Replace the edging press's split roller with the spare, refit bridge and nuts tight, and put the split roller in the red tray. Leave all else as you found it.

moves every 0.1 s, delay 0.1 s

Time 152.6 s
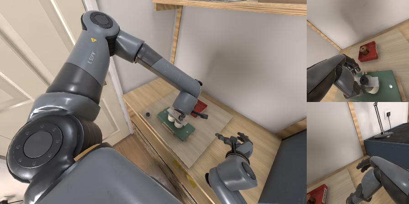C547 R590620303504559581600501495085t517496624i528597625m506597624r487540567e586614183 L541620337500600500470500405043t518483623i526423624m506423625r487460564e463524337

L465498516500462501500
L461499517500461501500
L460500517500461501500e491502501
L460500518501461501500
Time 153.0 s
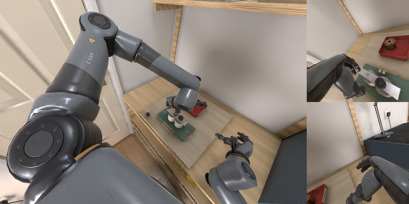C547 R590620303504559581600501495085t517496624i528597625m506597624r487540567e586614182 L528619343500600500525499403044t517483623i526423624m506423625r487460566e460525337

L460500518501460501500
L459501518500460501500
L459501518500461501500
L460501517500461500500
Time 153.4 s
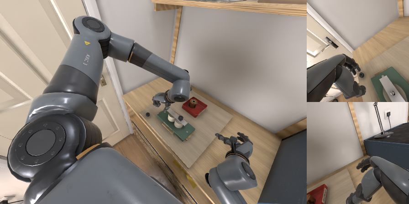C547 R590620303504559581600501495085t517496624i528597625m506597624r487540567e586614182 L510619351500600500575500434044t517483623i526423624m506423625r487460566e454527338

L464505515500461500500
L468511514500461501500
L477522510501463501500e500516504
L487532506501466501500
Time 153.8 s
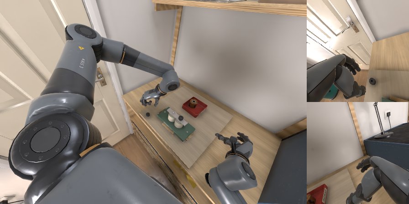C547 R590620303504559581600500495085t517496624i528597625m506597624r487540567e586614183 L495621358500600500599500488044t517483623i526423624m506423625r487460566e446532338

L495535502500471500500
L499532500500476500500
L500524500500483500500
L500516500500489500500
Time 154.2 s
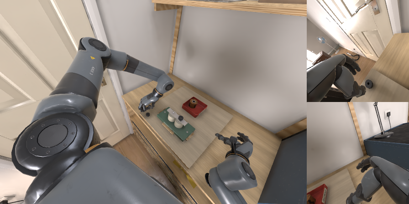C547 R590620303504559581600501495085t517496624i528597625m506597624r487540567e586614182 L491635359499600500594501533044t517483623i526423624m506423625r487460566e449541340

L500508499501494499500
hold
hold
hold
